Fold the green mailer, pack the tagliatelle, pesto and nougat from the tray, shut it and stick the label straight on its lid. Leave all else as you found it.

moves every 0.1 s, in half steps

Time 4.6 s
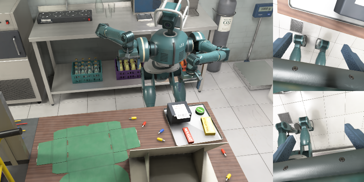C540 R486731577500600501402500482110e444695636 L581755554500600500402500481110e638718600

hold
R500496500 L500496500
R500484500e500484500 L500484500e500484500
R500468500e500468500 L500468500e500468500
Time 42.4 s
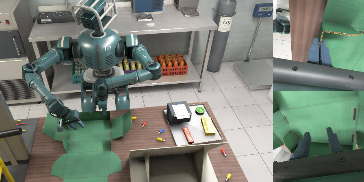C540 R419764486533592523406534497036e354704532 L451770518500600499506499400002e523707537

R448464538527490525500 L498502550
R445474533527490525500 L497502548
R438490521526492523500 L497502548
R435504511526492523500 L497502548
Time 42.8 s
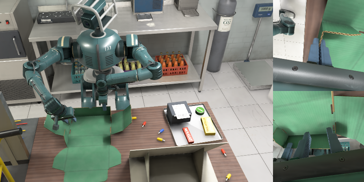C540 R407759492515590541402518496036e356700532 L450771528500600498506498400002e524706538

R440514501522492521500e527508492 L497500548
R453514499516494518500e527504492 L499500547
R472510499 L498502550
R490504500502498503500 L497502548
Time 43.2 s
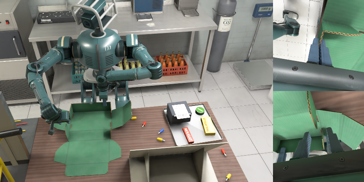C540 R399761492505586550401509495036e360702530 L450770536500600499506499400002e524706538

L498502540
L499500531
L499502518
hold
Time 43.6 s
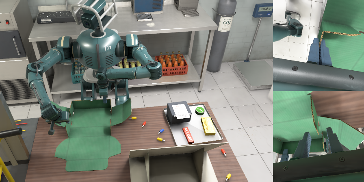C540 R399761492505586550401509494036e360702530 L449771543500600499506499400002e524706538

hold
hold
R503516498
R507534492500500500484
R510550490
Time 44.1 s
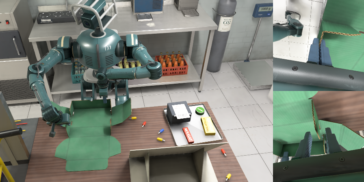C540 R400766491505586550401509494027e362704529 L449771543500600500506500400002e524706538

R511554489500502500500
R510552490
R505542491
R502522493
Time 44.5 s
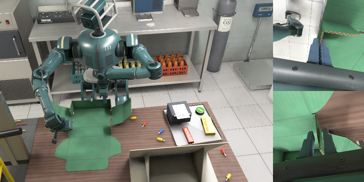C540 R401775489505586551401509495020e366710528 L449771543500600500506500400002e524706538

hold
R500500500
R501500502500500500480
R500500500
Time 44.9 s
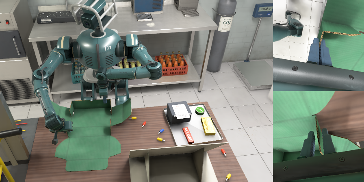C540 R401776489505586550401509495013e366711528 L449771543500600500506500400002e524706538

hold
hold
hold
hold
R505496503486500508500
